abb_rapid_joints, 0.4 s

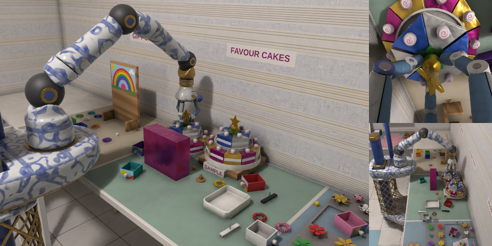R joints 11 47 6 80 -5 54 -145, 607 -68 908, 0 0 -100, -78 62 0, 29, tips 0 -21 147, 22 12 147, -18 11 147. Torso joints 557. Base. Camera -321 -969 1391, 67 65 -36, 70 -71 2
MoveAbsJ [10.9,46.7,5.9,80.0,-5.3,53.6,-144.9], vmax, fine, tool0;
g_MoveTo 28.8;
Set_thumb [0.0,-21.0,146.6];
Set_index [21.8,12.2,146.6];
Set_middle [-18.2,10.7,146.6];
Set_torso [557.3];
Set_base [0.0,0.0,0.0];

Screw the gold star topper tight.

MoveAbsJ [10.9,46.6,6.0,80.0,-5.4,53.6,-145.0], vmax, fine, tool0;
g_MoveTo 7.0;
Set_thumb [0.0,-11.3,142.5];
Set_index [9.4,4.8,141.6];
Set_middle [-6.4,3.3,141.3];
Set_base [0.0,0.2,0.0];
